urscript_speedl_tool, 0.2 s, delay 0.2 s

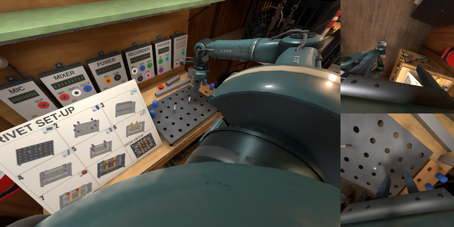R 137 437 572, 0 100 1, 7 -1 100, 37. L -387 339 -150, 0 100 1, -70 -1 71, 110. Base. Head -49 48. Camera 552, 0 74 67, 100 0 0

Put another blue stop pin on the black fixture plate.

speedl(in_tool([-0.199, -0.016, 0.047, 0.04, 0.04, -1.19]), a=5) # right
rq_move(169) # right
speedl(in_tool([0.000, 0.000, 0.000, 0.00, 0.00, 0.00]), a=5) # left
rq_move(0) # left
set_base([0.000, 0.000, 0.00])
set_head([0.00, 0.00])
